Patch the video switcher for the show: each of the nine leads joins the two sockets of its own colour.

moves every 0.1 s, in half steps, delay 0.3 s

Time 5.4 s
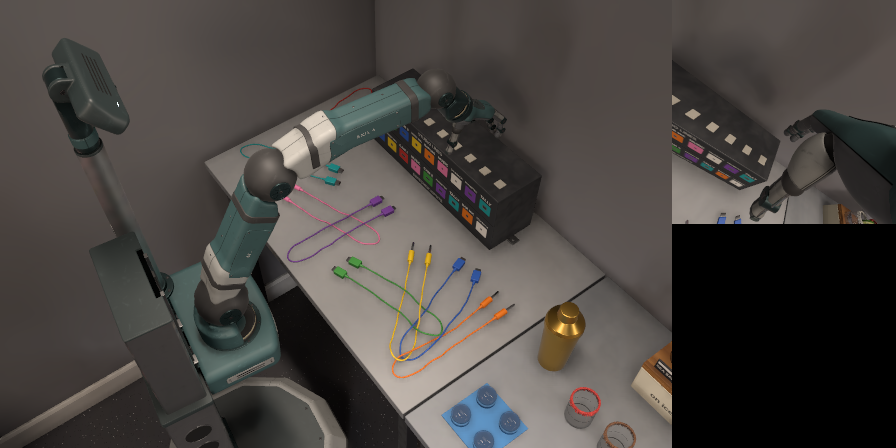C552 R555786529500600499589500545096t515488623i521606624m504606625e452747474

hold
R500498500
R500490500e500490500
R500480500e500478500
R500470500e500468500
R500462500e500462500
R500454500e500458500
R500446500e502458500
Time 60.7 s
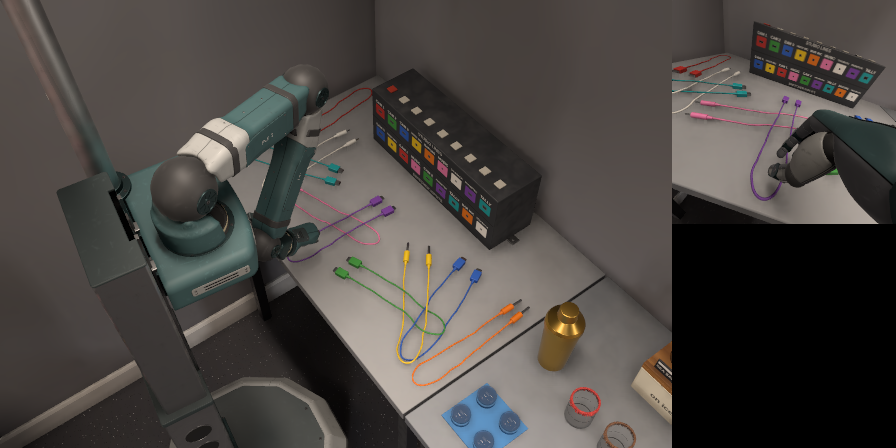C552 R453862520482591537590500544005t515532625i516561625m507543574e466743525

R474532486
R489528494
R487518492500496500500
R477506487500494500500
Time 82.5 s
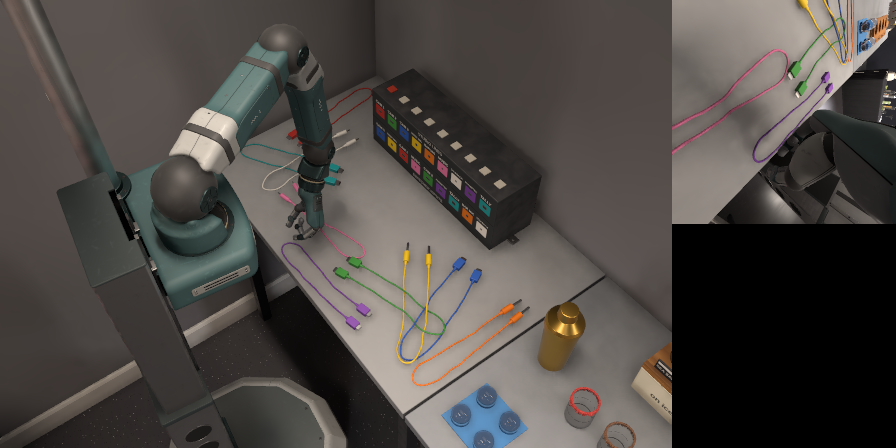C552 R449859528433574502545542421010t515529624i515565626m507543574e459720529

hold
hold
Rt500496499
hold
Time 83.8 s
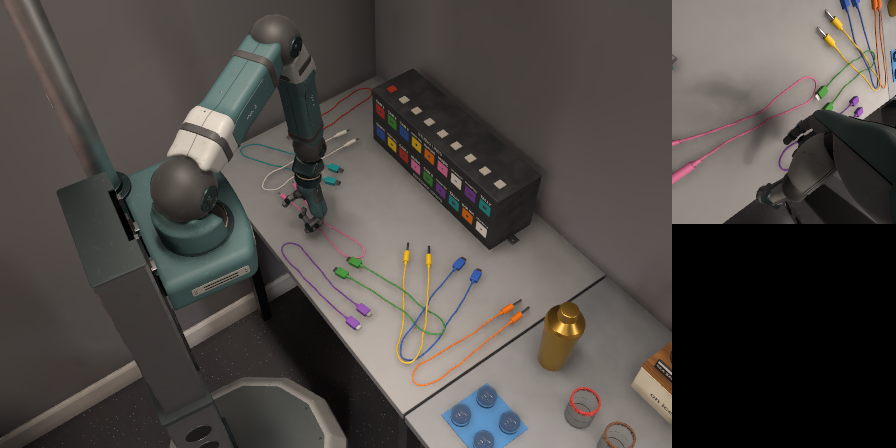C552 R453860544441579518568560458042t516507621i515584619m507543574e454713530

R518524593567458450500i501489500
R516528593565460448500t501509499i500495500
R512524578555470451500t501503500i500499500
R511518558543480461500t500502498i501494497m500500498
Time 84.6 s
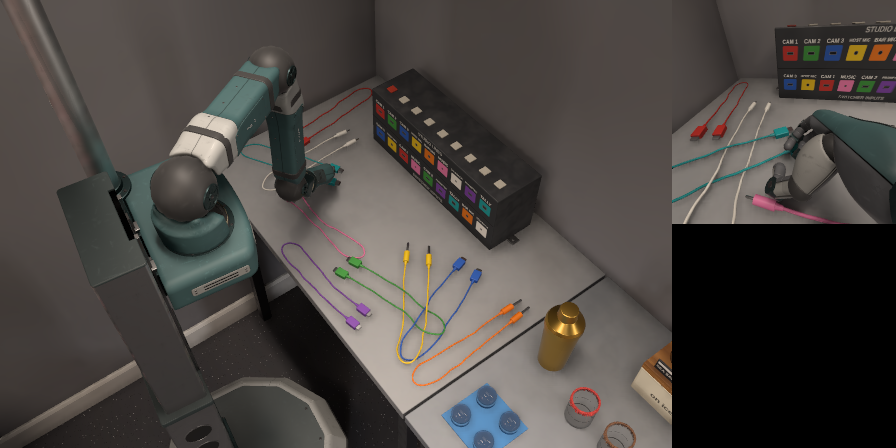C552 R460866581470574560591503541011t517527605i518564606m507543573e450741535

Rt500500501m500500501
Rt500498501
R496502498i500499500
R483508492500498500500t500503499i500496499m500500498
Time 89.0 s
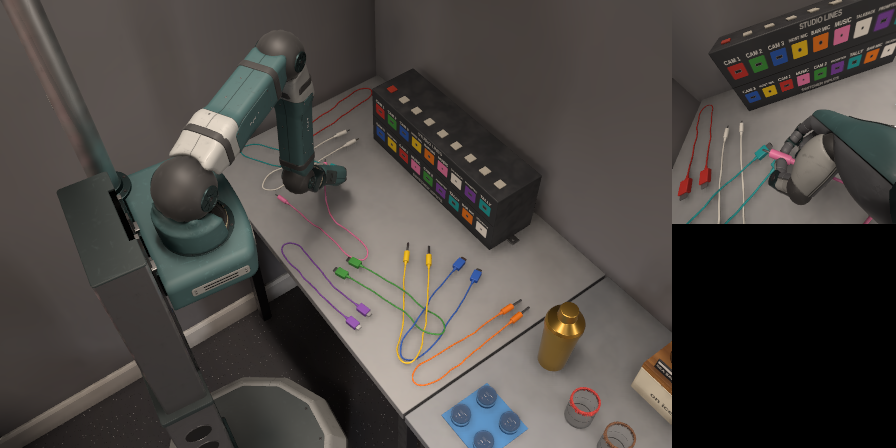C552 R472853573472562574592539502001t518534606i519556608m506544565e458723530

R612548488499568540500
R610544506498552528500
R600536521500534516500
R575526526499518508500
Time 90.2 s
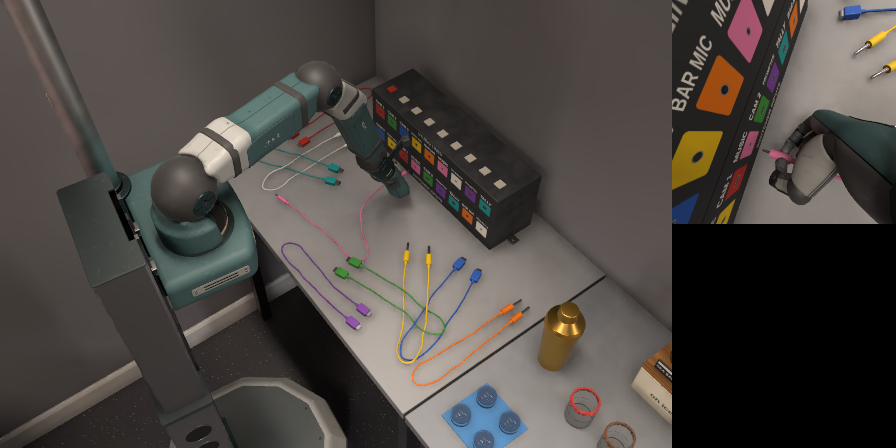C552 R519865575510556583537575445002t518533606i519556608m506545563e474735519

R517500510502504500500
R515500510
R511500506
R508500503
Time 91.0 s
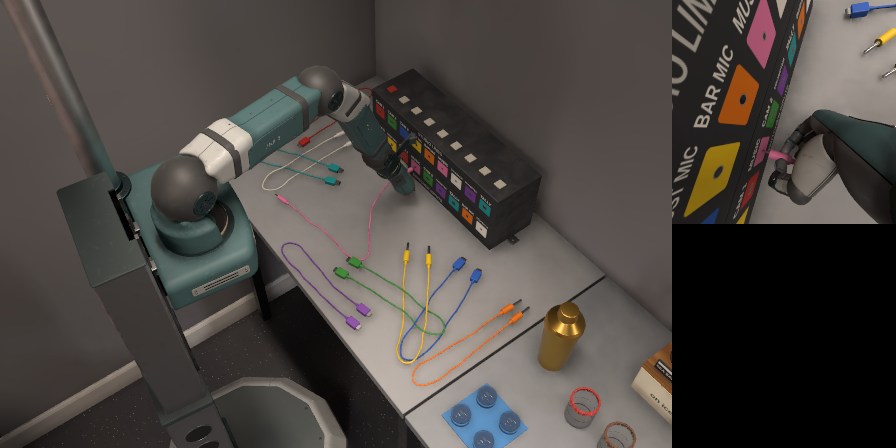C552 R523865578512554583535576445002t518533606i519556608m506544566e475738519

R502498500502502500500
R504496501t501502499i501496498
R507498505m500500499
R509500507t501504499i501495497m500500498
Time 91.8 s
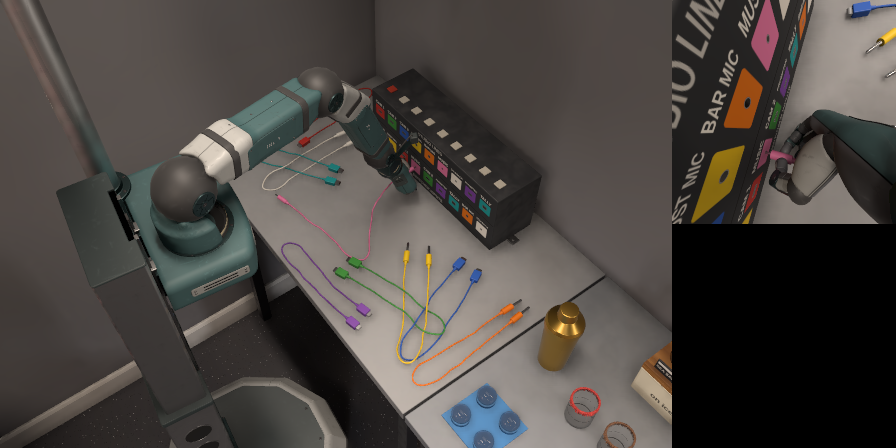C552 R525864579513554583534576445001t518534606i519556608m506544565e475739519

Rt502509495i502489494
R505498507t502512494i503487492
R509498509i503486492m500500499
R511496511t502513494i502485491
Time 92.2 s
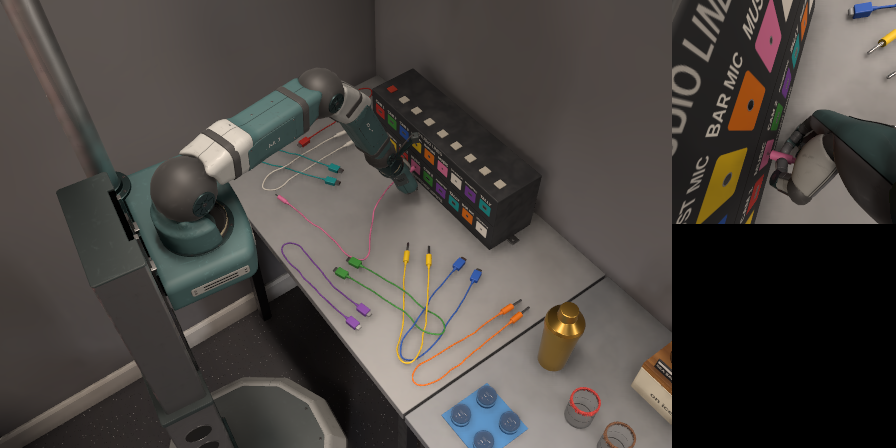C552 R525864579513554583534576445001t517534606i519556608m506545563e475739519

R512496514
R514496516
R514496516
R512496514
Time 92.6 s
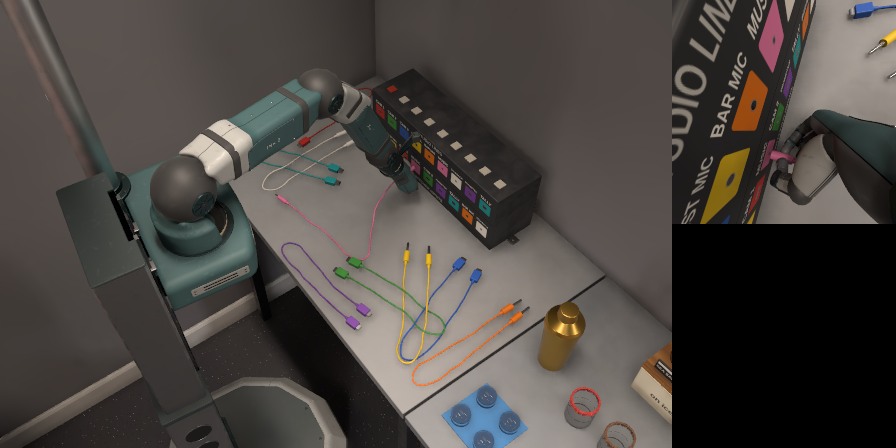C552 R525864579513554583534576445001t517535606i519556608m506545563e475740519

hold
hold
R503498504
R500500500t503510496i502488494
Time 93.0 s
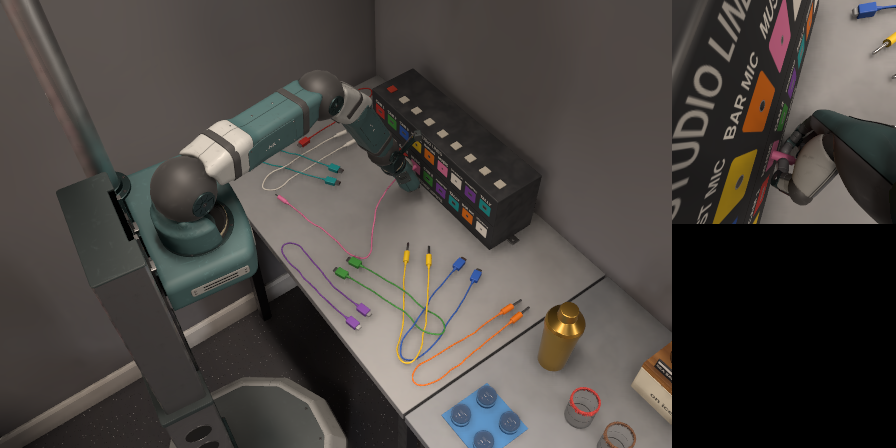C552 R527864580513554583534576445000t516535605i519556608m506545563e475741518

R498500500500500500500t501503499i501496498
Rt499499500i499501500
Rt499497501i497503499
Rt500495501i499505499
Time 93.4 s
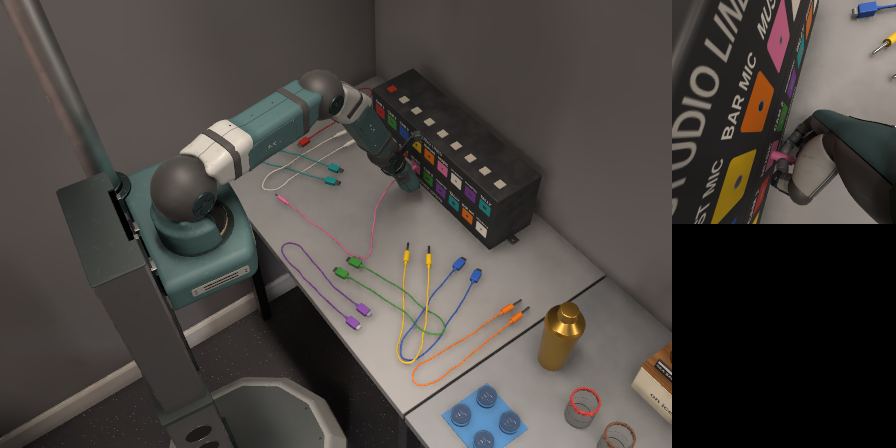C552 R526865580513554583534576445001t517535606i521556609m506545563e475740518

Rt500491501i498510499m500499505
Rt501496500m500498507
Rt501499499i498505500m500499508
R499498496i500501500m500500506
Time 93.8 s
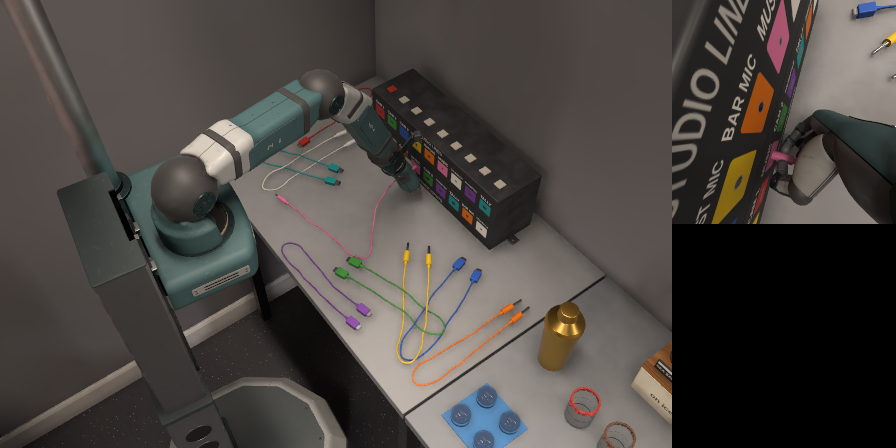C552 R527864580513554583534576445005t516532607i519559608m506545563e475740518

R490490481500502500500i500499500m500500505
R478478465
R460466452
R446464449
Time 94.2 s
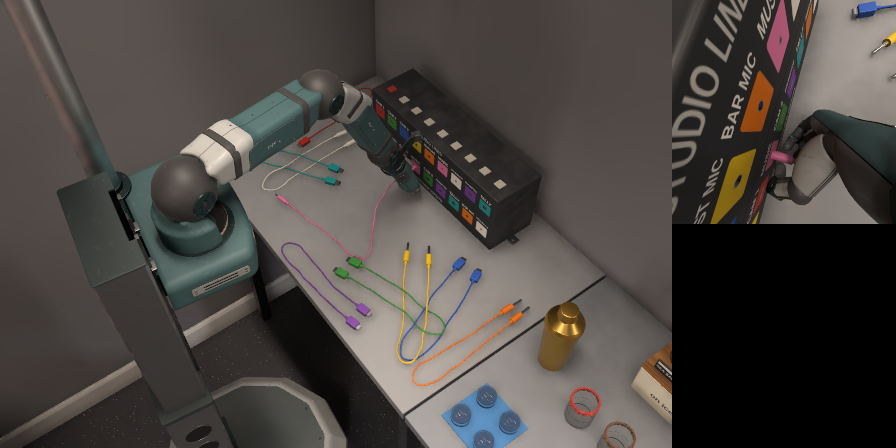C552 R526864579513554583534576445012t517528606i517567608m506544572e475738518

R449470457500498500500
R459480473
R477490487
hold
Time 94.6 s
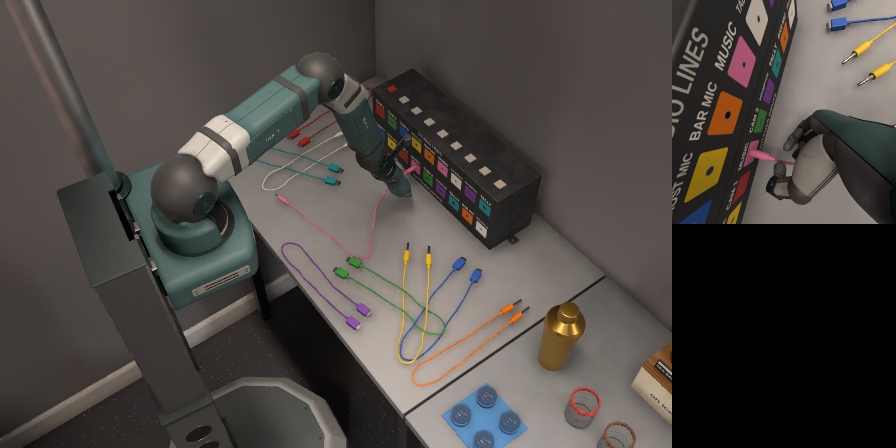C552 R517857569514554583534577445011t517528606i517566608m506543574e475725518

R498500500
hold
hold
Rt501498504i499504506
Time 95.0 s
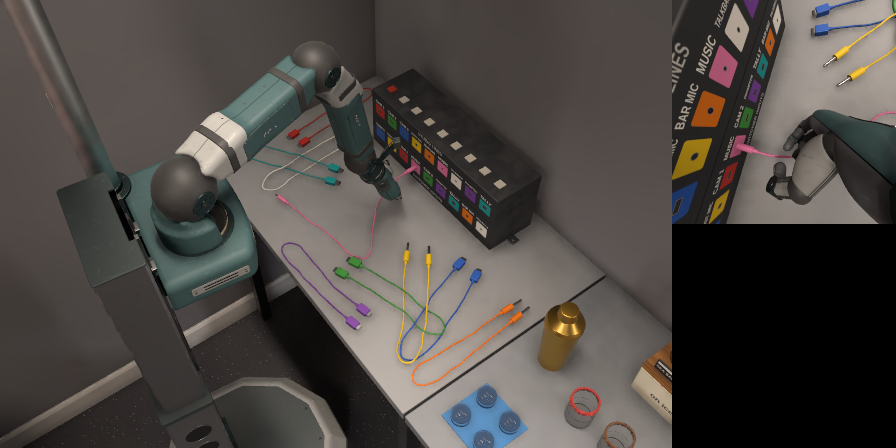C552 R513855567513554583534577445011t517528606i517566608m506543574e474723518

Rt501487514i498516515
Rt502474518i498530516
Rt500467513i499533509
Rt498472504
Rt497484499i501510498
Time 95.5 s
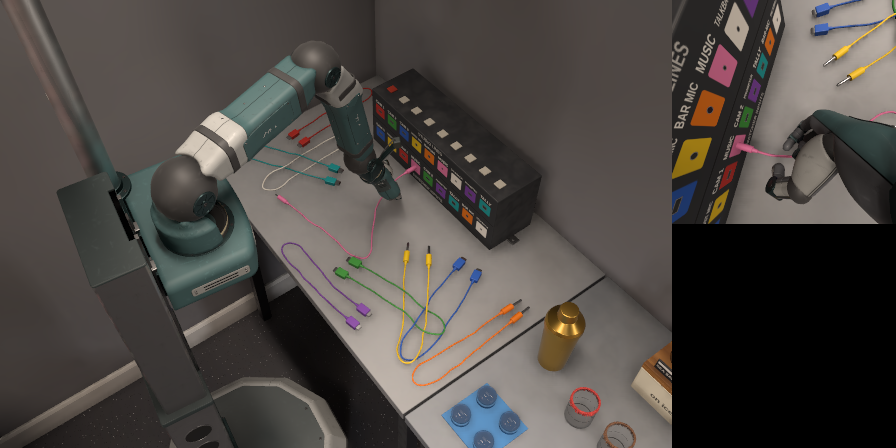C552 R513855567513554583534577445023t518521615i515576619m506543574e474723518

Rt497493498
hold
hold
R499488478499496496500t500514501i500491500
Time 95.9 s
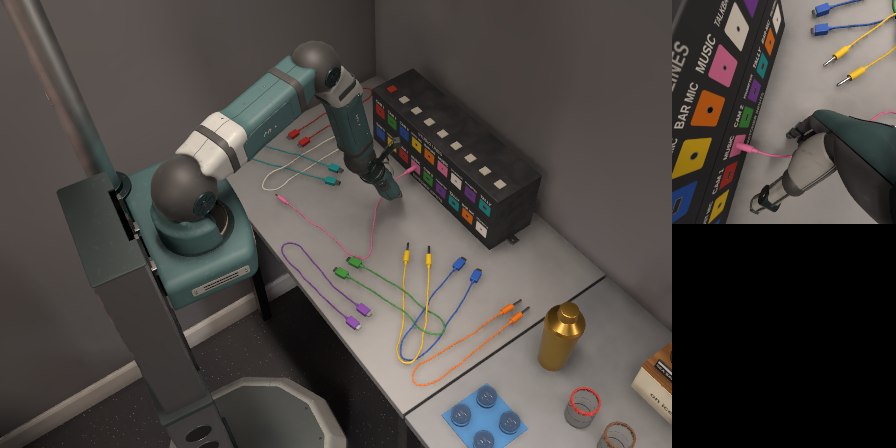C552 R513855567513554583534577445068t516490624i515603625m506543574e474723518

R500480452495488491500t500518501i499489500
R518492426487468478500t500516501i499489500
R538508408478450465500t500514500i500490499
R547518399471442460500t500515500i500488500
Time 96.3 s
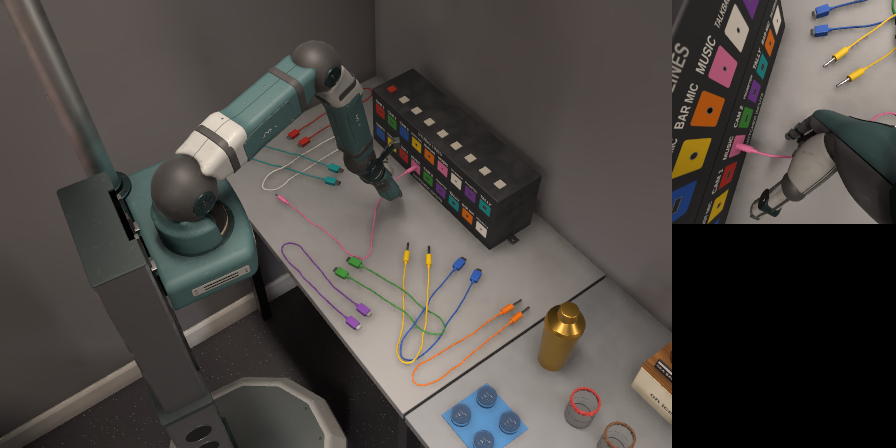C552 R513854563512554583537575445060t515495624i516597626m506543574e475720516

R551518400467440459500t500514500i500488500
R555516404463440459500t500511500i500487500
R560516409459442458500t500509500i500488500
R568516414455440460500t500508500i500489500
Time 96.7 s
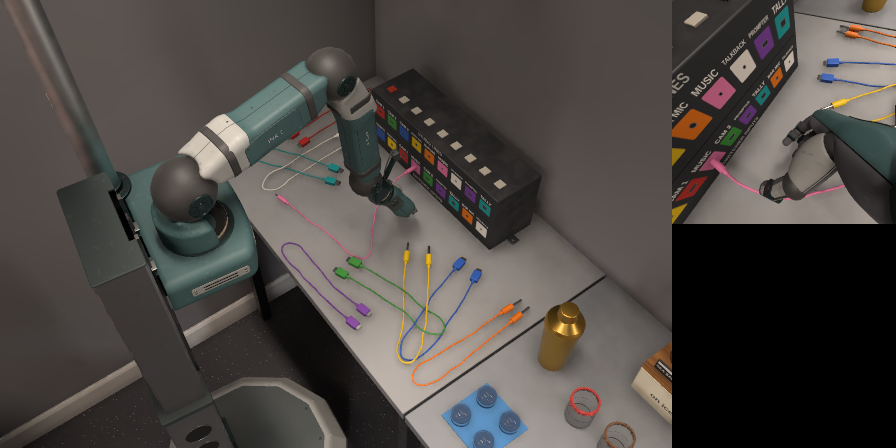C552 R520856544499567574572552454033t515514624i515582625m506543574e486721505

R569516420453442462500t501508498i501490498m500500499
R557514435460454469500t500501500i500497500m500500501
R541510451471466478500t501509498i501489498m500500499
R522504473483482488500t502523492i503476491m500500497
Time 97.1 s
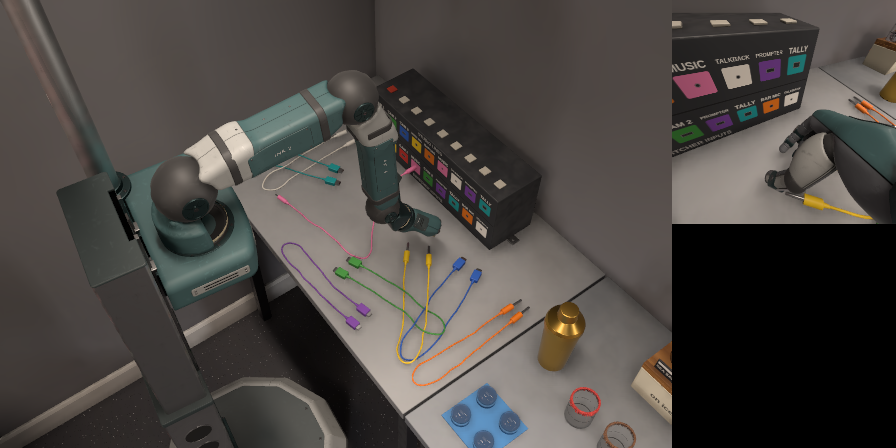C552 R533860524495588548597516482015t515525624i515568625m506543574e493725493

R507502491495494495500t501505499i501495499m499500500
Rt499492503i499511503m500500502
Rt499487504m500500502
R498500498m500500501
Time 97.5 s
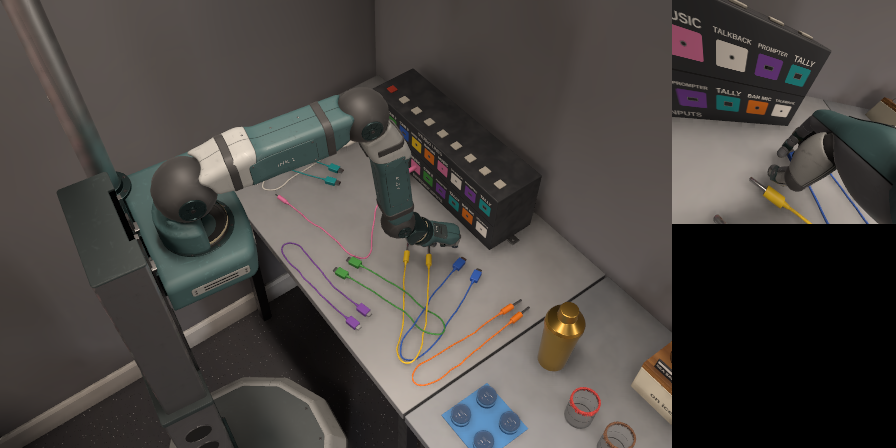C552 R541862515499595530600501501000t516535622i516556623m507543573e495727489

R489506493506506499500
R480512485512514500500
R472518480516520498500
R472520480518520498500
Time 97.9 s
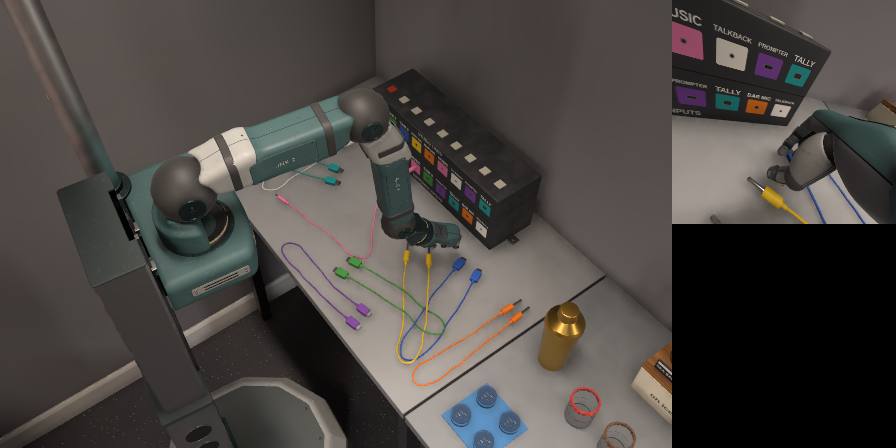C552 R541862515500595530600500501012t515528624i516566626m506543574e496728488

R476528485516516498500
R483532490510512499500
R491528493
R498520498t500506500i500495500
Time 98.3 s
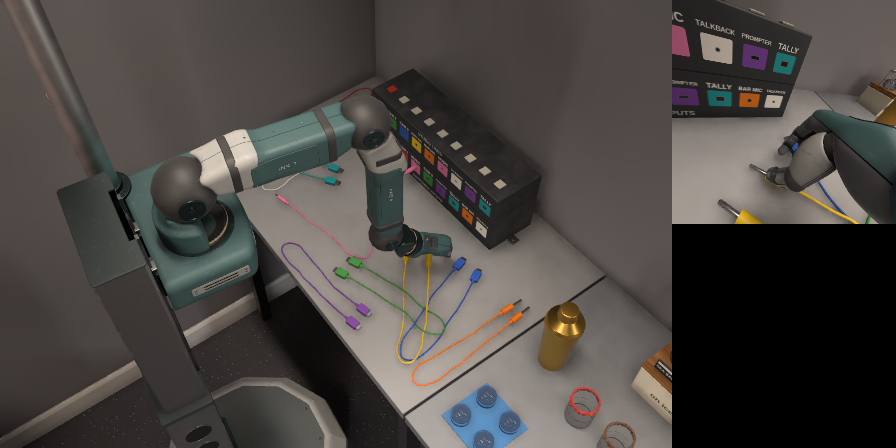C552 R535866511506591541599500487013t515527624i516566626m506543574e496733487

R500512500
R500504500500500500500i500494500
R500504500t499505500i500494500
Rt499505500i500494500
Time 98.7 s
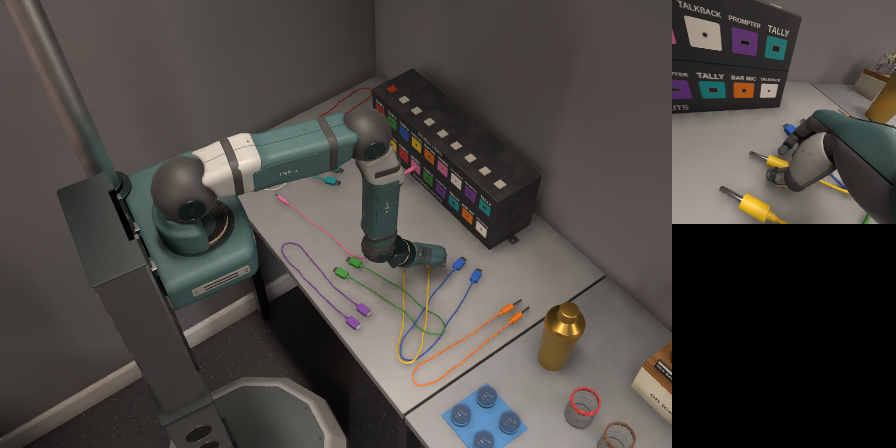C552 R534872510507589544599500483010t516529624i516565626m506543574e496738487

Rt499505500i501493500
Rt499502499i500496499
Rt500506498i501492497m500500498
R498506500502502500500t500507497i501492496m500500497
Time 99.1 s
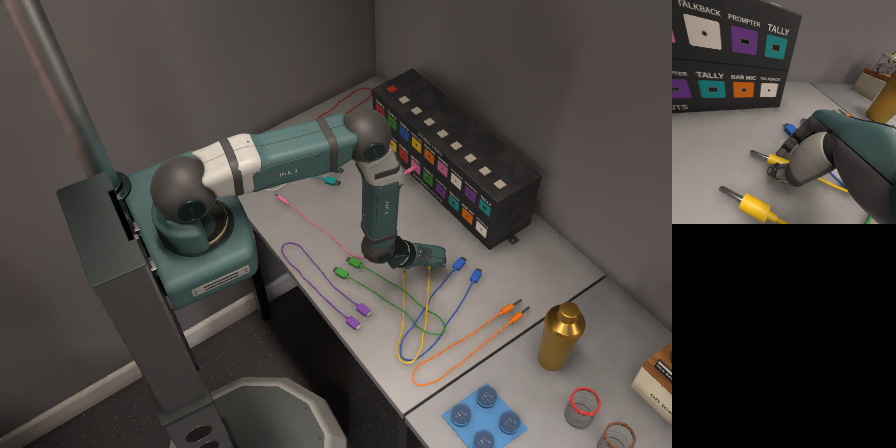C552 R534871510508589544599500483004t516533625i516560626m506543574e496738487

R496506498512512498500t500509497i502491497m500500497
R497508496525522493500m500500497
R497508496536528490500t500508498i501491498m500500497
R495510495540528487500
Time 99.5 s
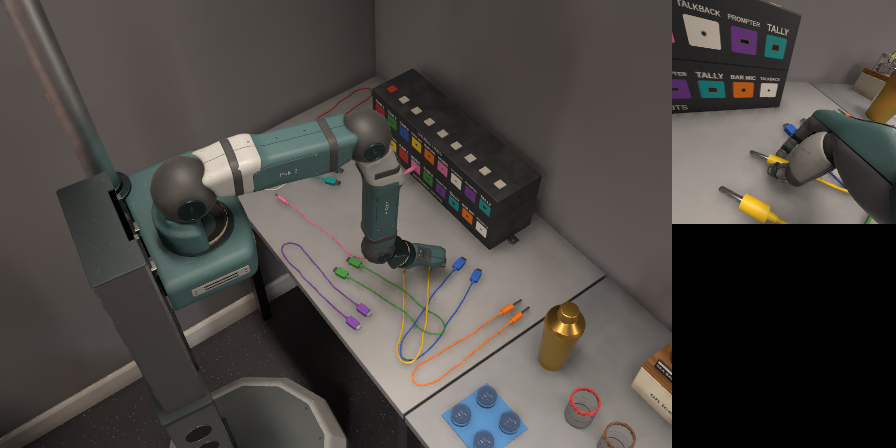C552 R534872510508589545598500483003t516533625i516558626m506544573e496738487

R495510495538524487500m500500497
R497510496530516488500
R498508498517508494500m500500497
hold
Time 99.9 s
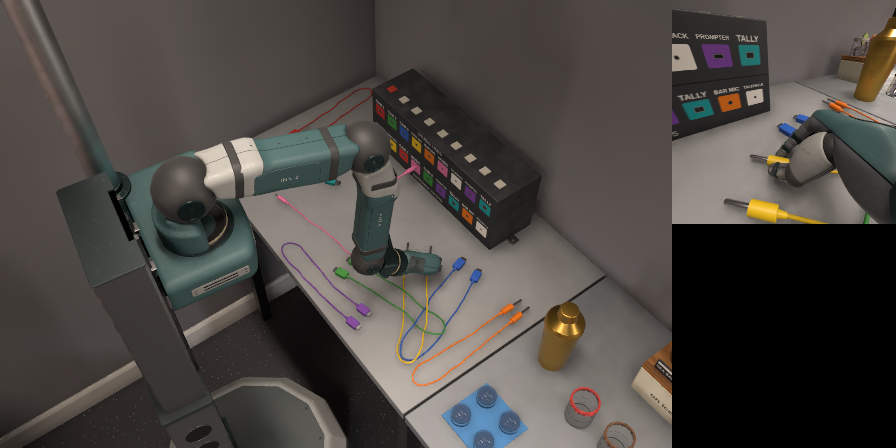C552 R533872510525573564593500463002t516534624i516558626m506544569e496749486

Rm500500497
R500504498500500500500
hold
hold
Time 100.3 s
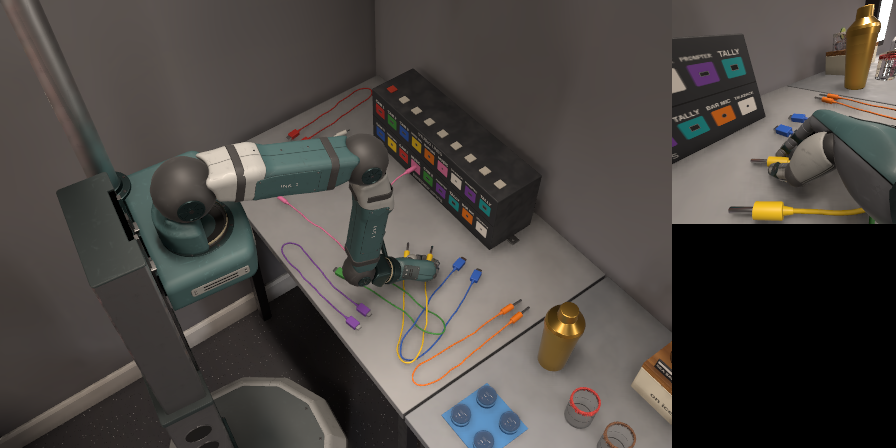C552 R533872510532564570591500458002t516533624i516558626m506544566e495753486

Rt501510498i502490497m500501500
R500500500t501512497i502488496m500501499
R500482500
R498458502
R492424517507500505500t501509498i501491497m500500499
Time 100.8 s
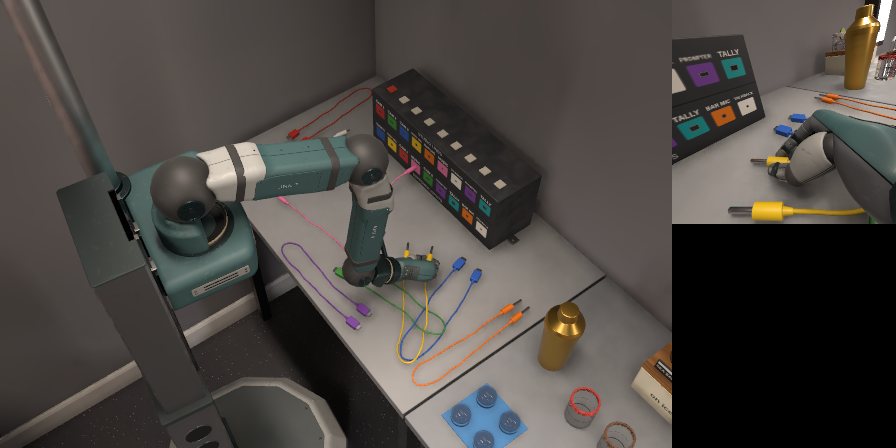C552 R533872510532564570591500458003t516533624i516558626m506544565e495753486

R481398534515502512500t501506498i501493498m500499500
R471388549520502517500t501507498m500499501
R464394558521504521500t501509498i501492498
R459412569525504525500t501510497i501491497m500500501
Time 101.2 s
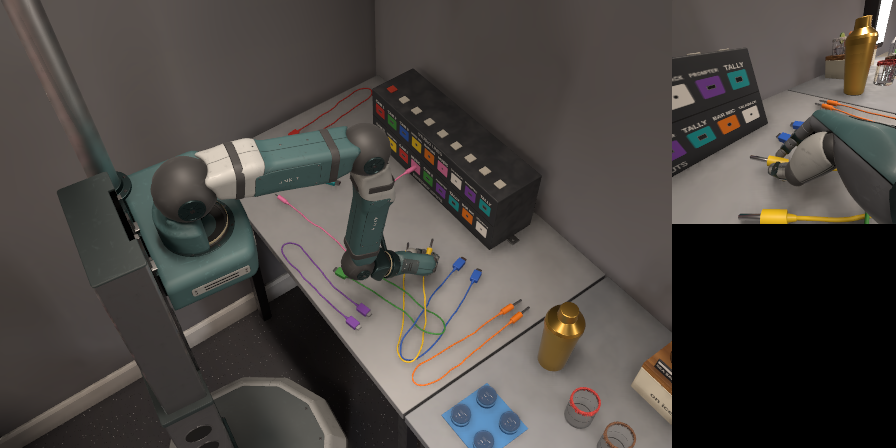C552 R532860512531563572591504458003t516533625i516558626m506545564e496737489

R451436580528506530500t501511497i502490496m500501500
R444466594532508534500t501511497i502488496m500501499
R438490605531510540500t501510497i502489497
R433502610529510544500t501507498i501493498
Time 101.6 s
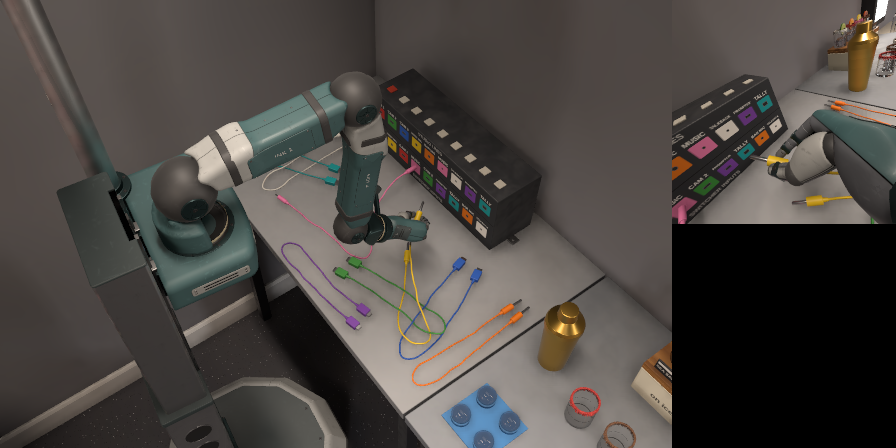C552 R524839525523554581587526458002t516534625i516558626m506544565e489716498

R431504612525512544500t501508498i501492497
R431504610522514545500t501509498i501490497
R432512606518516545500t502510497
R437538595513516540500t502512496i502489496
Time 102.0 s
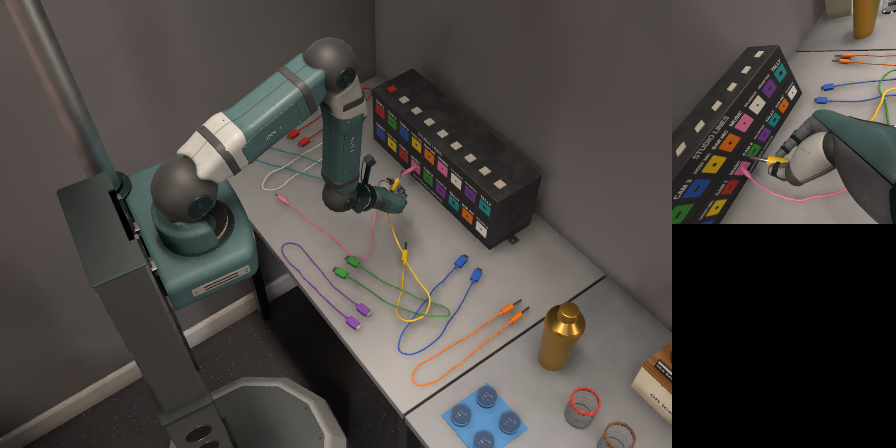C552 R510836547516541590570559461003t515534625i516558626m506545564e477712512

R445564586510514534500i502487495m500500499
R452582578506514529500
R462590574505514527500i502488496
R505576573502512516500
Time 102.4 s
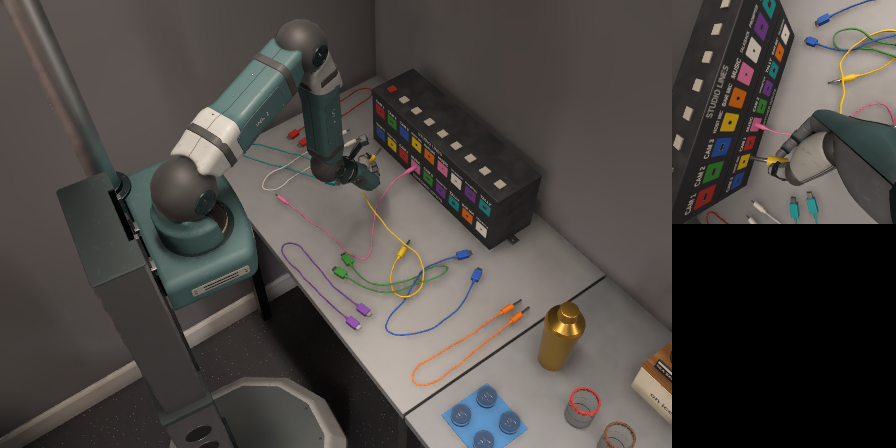C552 R497842569515534593544582463002t516534625i516558626m506545564e465716524

R545554574501508508500
R557532556500504502500
R548516534500502500500
R526506514500502500500
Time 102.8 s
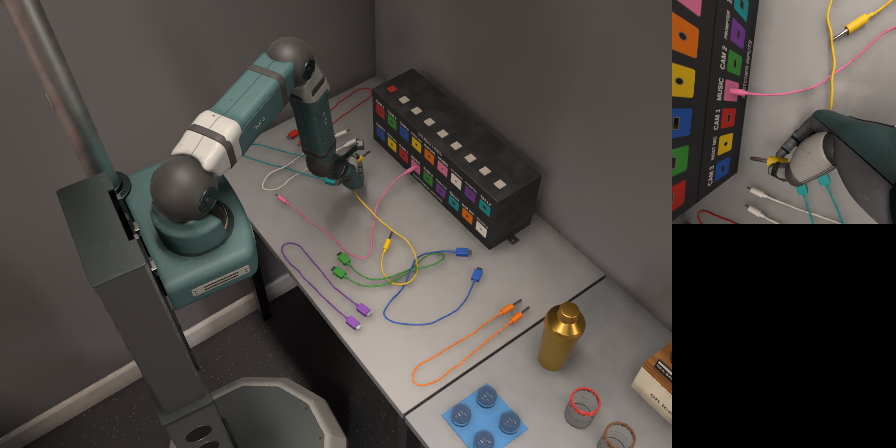C552 R494859586519534592527589462003t516534624i516558626m506545563e461733529

Rt502510497i502490497
Rt502507498i501493498
Ri501494498m500499502
R502498500t501506499m500499503
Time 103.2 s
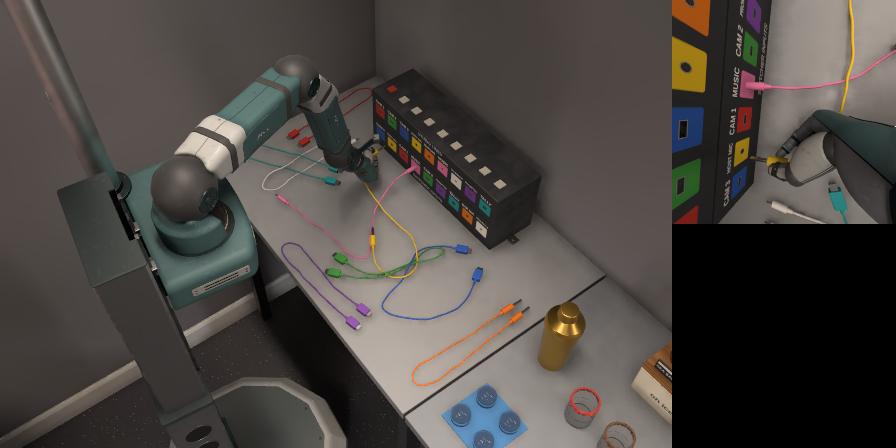C552 R502863592520534592526589461003t516534624i516558626m506545563e463738528

Ri501493498
Rm500500502
R502500500498500502500
R507500505495506507500
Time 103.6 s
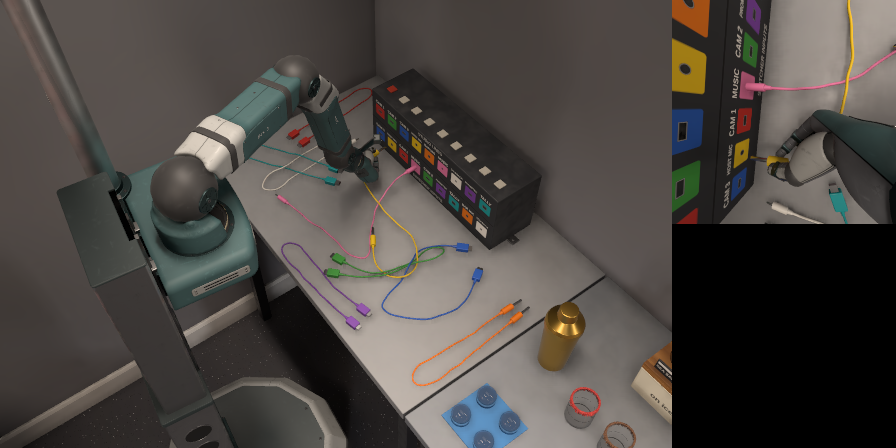C552 R502862592521534592526589461003t516533625i516559626m506544565e463738528

R513498510492512515500
R515498512490510513500
R513498510493506507500
R509500507498504504500
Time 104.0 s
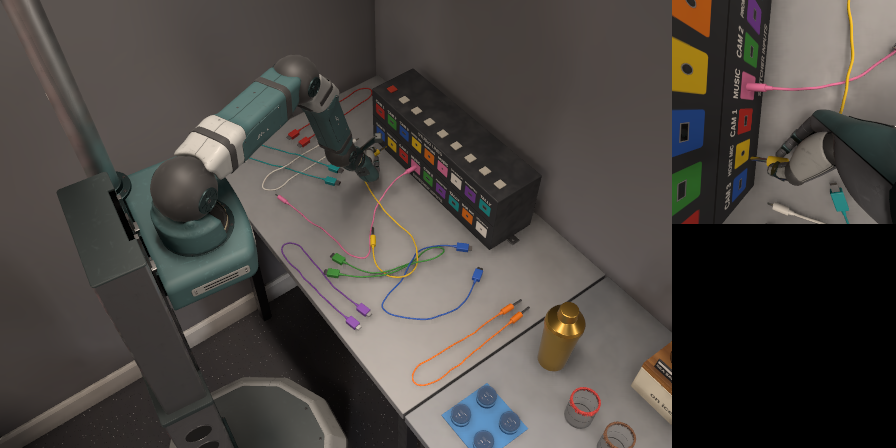C552 R503862593522537590521589459003t516533625i516558626m506544566e463738528

R507500505
R506500503
R508498503t502507498
Rt502508498i501492498
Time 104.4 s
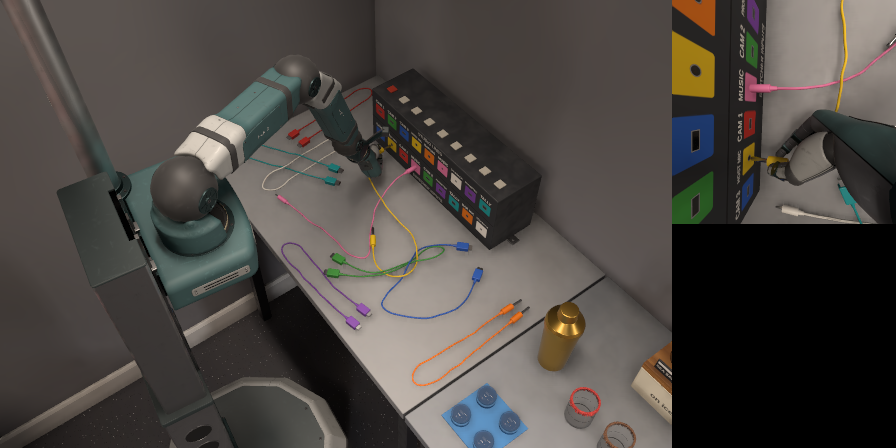C552 R506862595524542588514588454003t516533625i516558626m506544566e463738528

Rt503509497i501490497m500500499
Rt503510497i502489496m500500498
Rt503511497i502488496
Rt503512497i502487496m500501498
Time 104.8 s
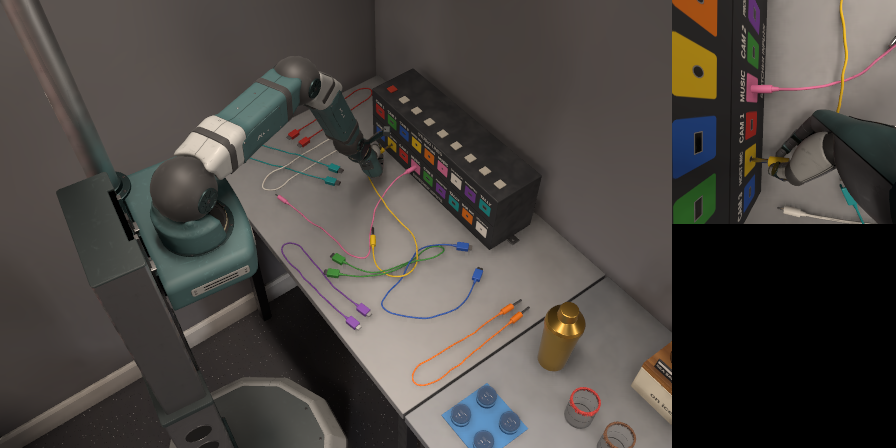C552 R506862595524542588514588454002t515534625i516559626m506544566e463738528

R498500500m500501498
R491500495
R487500492t503510497i502489496
R487498492500498500500t502507498i501493498
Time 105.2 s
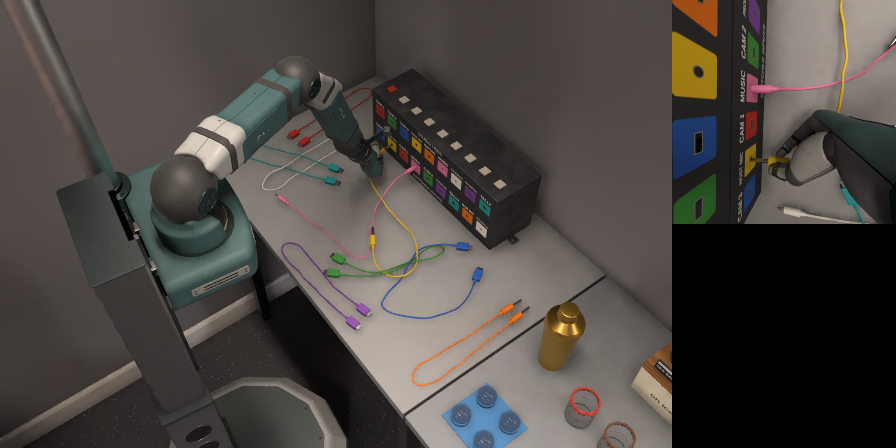C552 R506862595524542588514588454002t515534625i516558626m507545564e463738528

R493498495t501506498i501494498m500499502
hold
Rm500499503
R500500500
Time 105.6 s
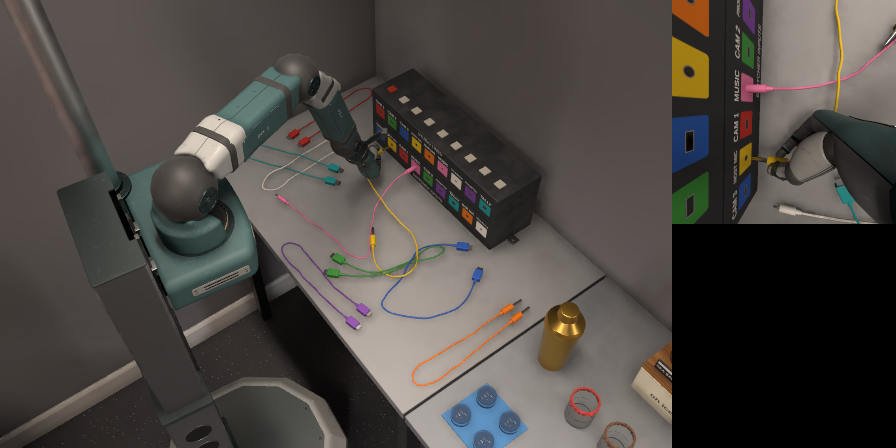C552 R504862594523542588515588455003t517534625i516558626m507545563e463737528

R500500500502502500500
R502500500512508498500
R504500501523514497500
R506500501521512497500t499506498i501493498m500500501
